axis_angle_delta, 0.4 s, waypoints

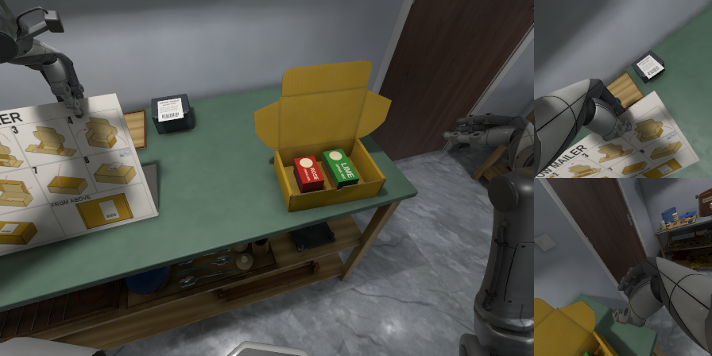R 592 -330 225, 65 59 -48, 67 -74 -1, 37, tips 14 24 134, 25 77 135, 6 78 136, -11 78 131. L 537 461 247, -19 -9 -98, -89 -41 21, 0, tips 17 -41 134, 24 -54 135, 4 -54 136, -11 -56 131. Base. Camera 131 10 561, 64 8 -76, 12 -99 0

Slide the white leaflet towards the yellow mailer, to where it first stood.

right position: 0.0 0.0 0.0; gripper: 3.8; thumb: 0.0 -0.1 0.0; index: 0.0 0.0 0.0; middle: 0.0 0.0 0.0; ring: 0.0 0.1 0.0
left position: 0.1 -0.2 0.1; rotation: 0.33 -0.74 0.58 0.2; thumb: 0.1 -3.2 -1.5; index: -0.3 1.8 -0.9; middle: 0.2 1.3 -0.8; ring: 0.0 0.4 -0.2
base: 0.0 0.0 0.0
